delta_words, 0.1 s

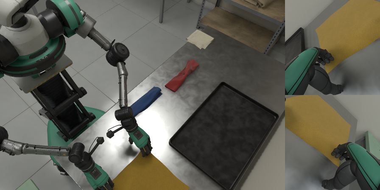R -174 1025 249, -3 100 3, 74 4 -67, 73, tips 15 3 124, 21 91 125, 4 91 125, -12 91 122, -27 93 108. L -24 1025 397, -4 100 1, -73 -4 68, 72, tips 15 -3 124, 21 -90 125, 4 -90 125, -12 -91 122, -27 -90 109. Base. Camera 1042, 0 82 57, 100 0 0

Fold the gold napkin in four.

R left 24 down 2 away 4 tipaway 0 close 1t500499500i500500500m499499501r500500500l500500500 L left 25 down 3 away 7 tipaway 1 tipleft 1 close 1t500500500i500500500m500501500r500500500l499497499 B500500500
